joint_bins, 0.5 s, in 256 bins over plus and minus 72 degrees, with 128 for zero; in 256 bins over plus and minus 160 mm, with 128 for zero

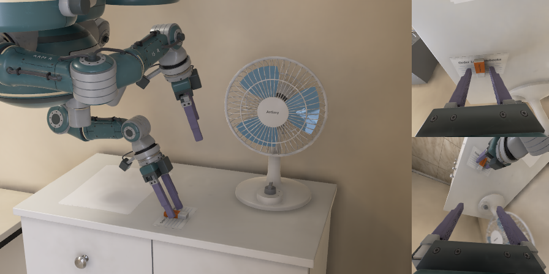R joints 83 5 -76 89 75 -82 59, 351 94 266, 17 34 -93, -41 88 24, 80. L joints -21 -9 -12 117 -15 -72 7, 278 129 23, 44 0 -90, 0 100 0, 42. Torso joints 784. Camera 775 -1068 654, -31 90 -32, 95 33 0

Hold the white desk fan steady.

124 129 127 127 123 137 118 127 123 132 129 146 132 122 124 135 128
